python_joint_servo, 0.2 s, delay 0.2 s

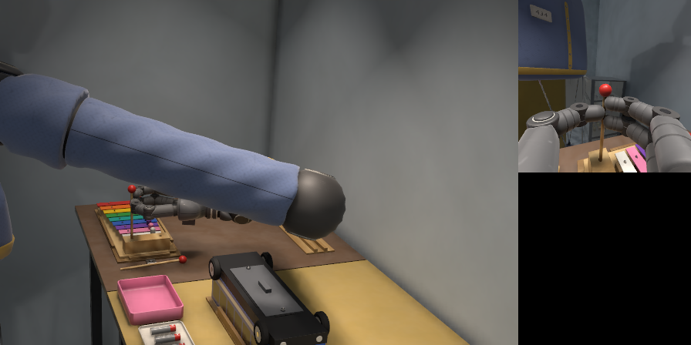R joints 68 50 -90 104 -45 70 118, 525 -68 141, -67 74 2, 74 67 2, 0, tips 0 -12 158, 15 9 160, -15 9 159. Torso joints 650. Base. Camera -456 -1258 719, 74 60 -31, 65 -76 6
arm.servo_j([1.180, 0.867, -1.576, 1.818, -0.790, 1.217, 2.066])
arm.gripper.move(0.000)
arm.move_thumb(0.000, -0.012, 0.158)
arm.move_index(0.015, 0.009, 0.160)
arm.move_middle(-0.015, 0.009, 0.159)
torso.move(0.650)
base.move(0.000, 0.000, 0.000)

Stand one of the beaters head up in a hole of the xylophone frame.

arm.servo_j([1.184, 0.858, -1.623, 1.794, -0.763, 1.241, 2.026])
arm.move_thumb(0.000, -0.013, 0.159)
arm.move_index(0.015, 0.010, 0.160)
arm.move_middle(-0.015, 0.010, 0.159)
torso.move(0.652)
